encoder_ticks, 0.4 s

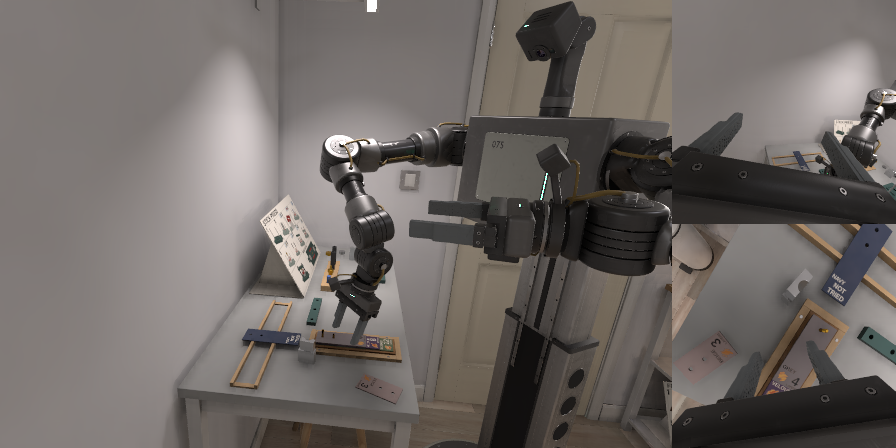R joints 86 8 -126 104 -60 -26 -13, 476 -119 75, 26 -7 -96, 30 -94 15, 61. L joints 29 42 3 135 -59 -13 -94, 519 207 470, 68 -73 -7, -73 -68 1, 110. Torso joints 896. Base. Camera 813 582 593, -37 -88 -29, -93 37 5
3028,2137,615,3230,1360,1747,1895,61,2376,2527,2085,3589,1379,1900,983,110,896,0,0,2048

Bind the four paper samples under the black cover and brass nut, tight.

3042,2125,607,3209,1416,1816,1666,61,2374,2526,2086,3589,1379,1901,982,110,896,0,0,2048
